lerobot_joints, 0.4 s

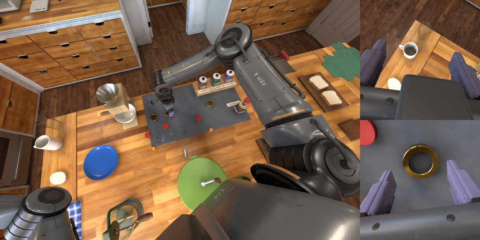R joints 95 26 -127 86 -55 6 -108, 518 -196 985, 0 0 -100, 98 -19 0, 74. L joints 64 11 21 83 11 -104 -34, 685 472 1423, 71 0 -70, 0 -100 0, 94. Torso joints 580. Base. Head -39 69. Camera 203 -36 1687, 28 -23 -93, -63 -77 0
{"right_j1.pos": 94.7, "right_j2.pos": 25.6, "right_j3.pos": -127.3, "right_j4.pos": 86.2, "right_j5.pos": -55.3, "right_j6.pos": 6.4, "right_j7.pos": -108.0, "right_grip.pos": 79, "left_j1.pos": 63.7, "left_j2.pos": 10.5, "left_j3.pos": 21.2, "left_j4.pos": 82.7, "left_j5.pos": 10.7, "left_j6.pos": -103.9, "left_j7.pos": -33.7, "left_grip.pos": 100, "t1.pos": 579.9, "forward.pos": 0.0, "left.pos": 0.0, "turn_left.pos": 0.0, "pan.pos": -39.3, "tilt.pos": 68.7}

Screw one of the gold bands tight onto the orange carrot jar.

{"right_j1.pos": 94.4, "right_j2.pos": 25.7, "right_j3.pos": -127.3, "right_j4.pos": 86.0, "right_j5.pos": -54.9, "right_j6.pos": 6.3, "right_j7.pos": -108.1, "right_grip.pos": 79, "left_j1.pos": 63.7, "left_j2.pos": 10.5, "left_j3.pos": 21.2, "left_j4.pos": 82.7, "left_j5.pos": 10.7, "left_j6.pos": -103.9, "left_j7.pos": -33.8, "left_grip.pos": 100, "t1.pos": 579.8, "forward.pos": 0.1, "left.pos": 0.3, "turn_left.pos": 0.0, "pan.pos": -39.3, "tilt.pos": 68.7}
